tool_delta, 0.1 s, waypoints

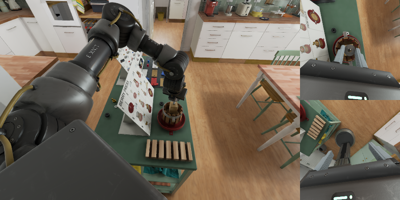R 337 240 -1, 0 100 0, 78 0 -62, 110. L 139 511 503, 20 88 42, 90 1 -44, 32. Base. Head 38 46. Camera 735, 0 72 69, 100 0 0

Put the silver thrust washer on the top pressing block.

R498498499 L496500507500500500491 B500500500
